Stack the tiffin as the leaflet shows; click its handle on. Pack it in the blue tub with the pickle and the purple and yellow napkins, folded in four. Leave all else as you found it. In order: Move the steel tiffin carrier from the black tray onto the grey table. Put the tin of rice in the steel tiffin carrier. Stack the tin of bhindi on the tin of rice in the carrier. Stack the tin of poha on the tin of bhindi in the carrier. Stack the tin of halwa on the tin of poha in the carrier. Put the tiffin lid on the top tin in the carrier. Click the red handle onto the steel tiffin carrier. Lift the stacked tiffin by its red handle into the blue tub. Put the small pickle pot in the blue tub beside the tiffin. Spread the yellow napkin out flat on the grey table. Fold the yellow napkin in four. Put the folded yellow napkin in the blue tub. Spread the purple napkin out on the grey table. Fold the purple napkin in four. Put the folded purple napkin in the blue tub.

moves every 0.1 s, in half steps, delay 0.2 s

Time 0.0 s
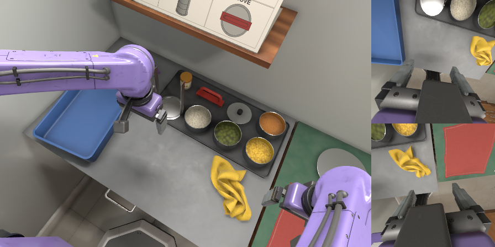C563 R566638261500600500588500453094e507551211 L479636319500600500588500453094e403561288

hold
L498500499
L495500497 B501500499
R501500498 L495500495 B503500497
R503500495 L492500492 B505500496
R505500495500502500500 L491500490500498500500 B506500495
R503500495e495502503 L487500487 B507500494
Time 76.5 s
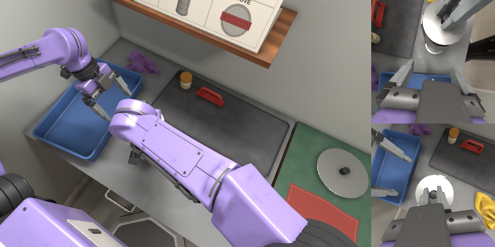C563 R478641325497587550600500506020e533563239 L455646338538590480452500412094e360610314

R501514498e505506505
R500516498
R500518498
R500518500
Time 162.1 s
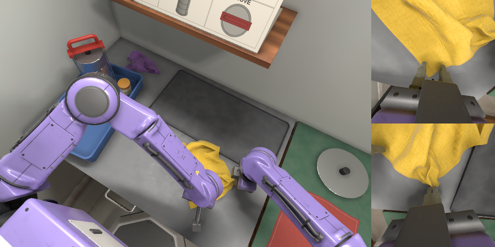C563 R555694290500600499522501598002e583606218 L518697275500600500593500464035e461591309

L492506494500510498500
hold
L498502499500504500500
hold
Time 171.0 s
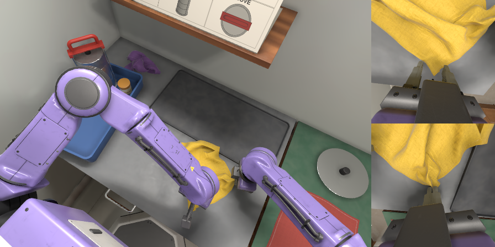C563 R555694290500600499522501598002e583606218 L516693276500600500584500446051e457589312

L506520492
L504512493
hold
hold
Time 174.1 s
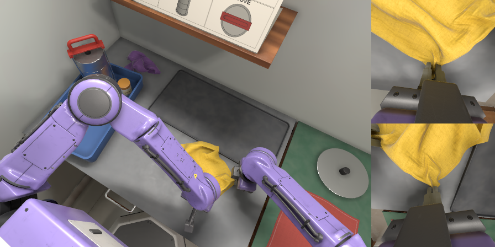C563 R555694289500600499522501598002e583606218 L517699274500600501585500448007e461592310

hold
L500506502
hold
L500506502500500500497
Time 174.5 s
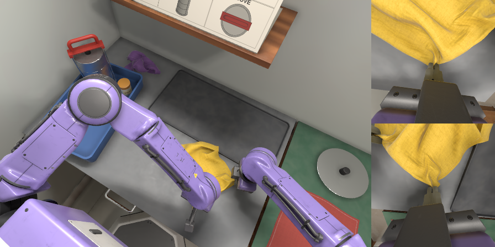C563 R555694289500600499522501598002e583606218 L518699275500600500585500448003e461592310

hold
L501506504
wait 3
R498496500500504500500 L497500505
R496490499500506500500 L494492508500502502500
R493480496500512500500 L489478513500506502500
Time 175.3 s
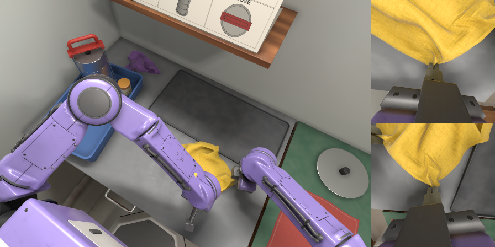C563 R555694289500600499522500598002e583606218 L518699275500600500585500448003e461592310

R488468493500518500500 L484464518500510500500
R485458489500524500500 L481450523500512500500
R481450488500528500500 L475442526500514500500e453472526
R481448488500530500500 L476436528500516500500e449472527
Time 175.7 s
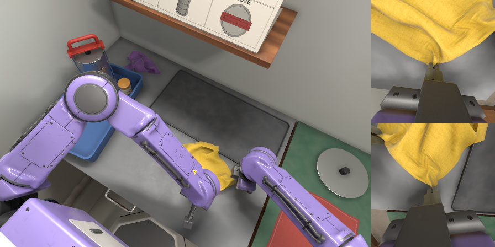C563 R554691289500600500528500596002e582604217 L516696277500600500584500446003e459590311

R481446488500532500500 L474436529500516502500e445474528
R480446486500532500500 L474436529500518502500
R480446486500532500500 L474436529499516502500
R478446487498532500500e492470485 L474434529500518502500
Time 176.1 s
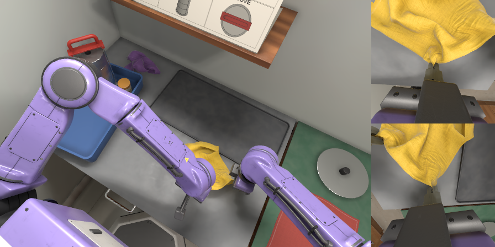C563 R552684287500600500541500591002e582598214 L513687281500600500580500440003e451586315

R479444489498530500500 L474434529500518500500
R477442489498530500500 L474434527500518500500
R477440489500530500500 L475434524498520500500e446484513
R472438488500530500500 L476432522500522502500e449486512
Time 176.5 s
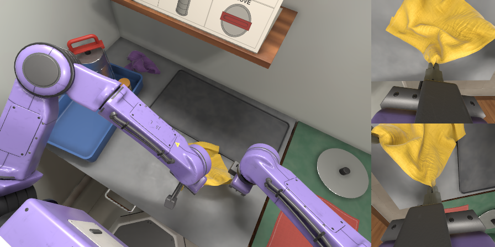C563 R548674285500600500559500581002e580593212 L508675286500600500573500431003e441581318

R472434488500530500500 L476432520500524502500
R471432490500530500500 L477432518500524502500
R471432490500530500500 L476432518500524502500
R469432489500530500500e478462487 L477432518500524502500
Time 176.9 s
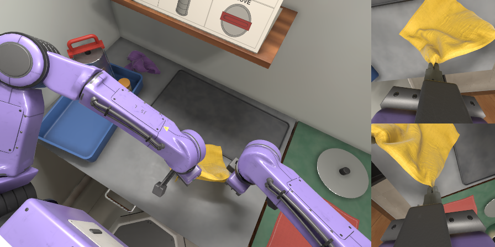C563 R544664283500600500572500569002e578586209 L504664290500600500564500423003e432578320

R471432489498530500500 L476432518500524500500
R471430489498530500500 L477432518500526500500e456494504
R471432490498530500500 L477432518500526500500e458496504
R469430491500530500500 L477432518500526502500e462496503
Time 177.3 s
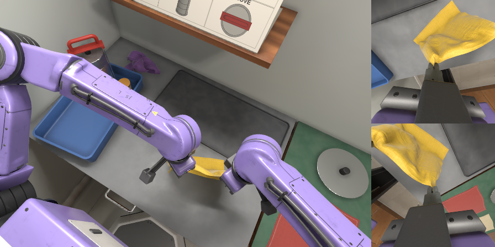C563 R539652281500600501583499556002e574579207 L500653293500600500553500415003e424576320

R469432491500528500500 L477432518500524502500
R471436490500526500500 L479436515500522502500
R475444490500524500500 L481444515500520500500
R482458492500518502500 L486458511500516500500
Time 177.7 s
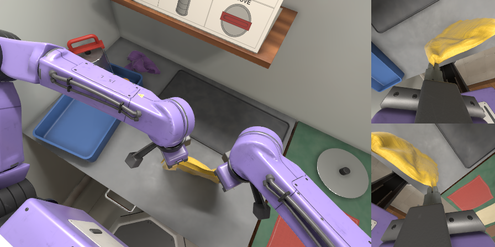C563 R534641280500600500591500541002e569573204 L496641296500600500540500408003e417575321

R488472495500514500500 L490470509498512500500
R493486498
R498494500
hold
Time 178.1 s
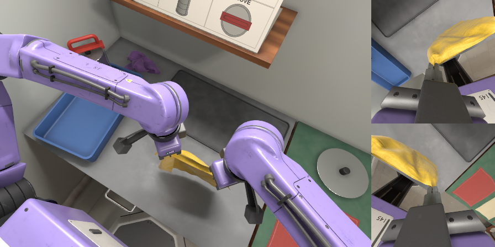C563 R530633278500600500595500530002e565568202 L494633298500600500530500405003e413574320

hold
hold
hold
hold
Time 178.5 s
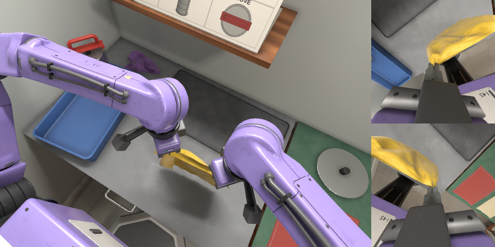C563 R530632278500600500596500529002e565567202 L493632298500600500529500404003e413574320

hold
hold
hold
hold
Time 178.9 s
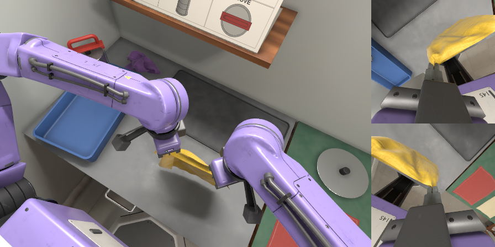C563 R530632278500600500596500529002e565567202 L493632298500600500529500404003e413574320

hold
hold
hold
hold
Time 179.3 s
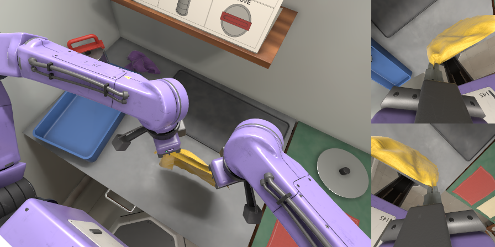C563 R530632278500600500596500529002e565567202 L493632298500600500529500404003e413574320

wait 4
R501500498 L498500500
R505500497 L495500503
R509500496 L491500504
R511498495 L489500507
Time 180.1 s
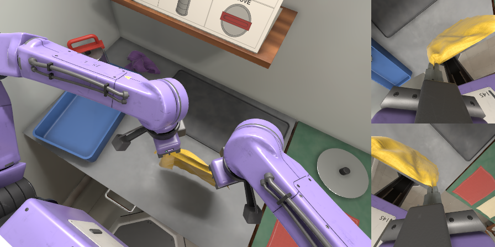C563 R530632278500600500596500529002e565567202 L493632298500600500529500404003e413574320

R511498493 L487500507
R498500500 L502500500
hold
hold
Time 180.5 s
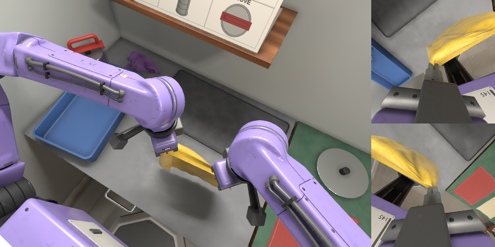C563 R531632278499600501596500529002e565568201 L492632299501600499529499404003e411574320

hold
hold
hold
hold
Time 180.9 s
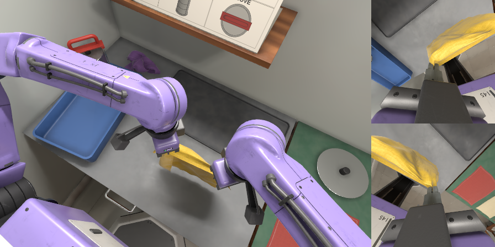C563 R531632278500600500596500529002e565567202 L493632299500600500529500404003e412574320

hold
hold
hold
L498500500
R496500499 L492500500
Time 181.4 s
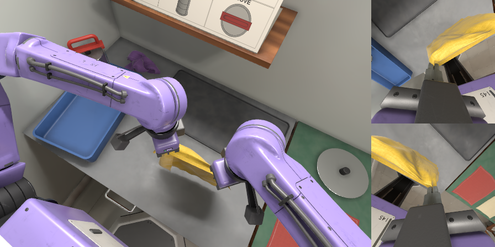C563 R531632278500600500596500529002e565567202 L493632299500600500529500404003e412574320

R487500499 L485500499
R473500500 L473500500
R459500502 L459500502
R445502503 L447500500
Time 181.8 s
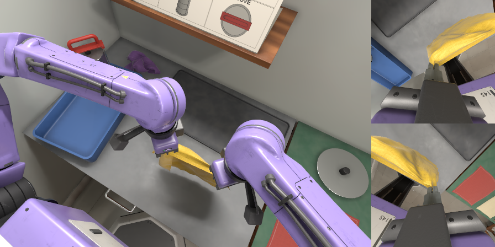C563 R530632278500600500596500529002e564567202 L492633298500600500529500404003e411574320

R437502503 L436500501
R433504502 L434502499502502501500e439516502
R434508501499500502500 L436506499
R442518499 L444516499
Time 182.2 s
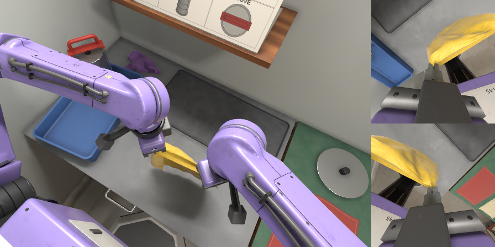C563 R522632278501600500596499529002e561564205 L485633299500600500529500404003e403574320

R454530499e490498527 L455528500
R467544498e498504525 L469542499
R481552498e504508524 L481552498
R495554495e507510519 L495554495
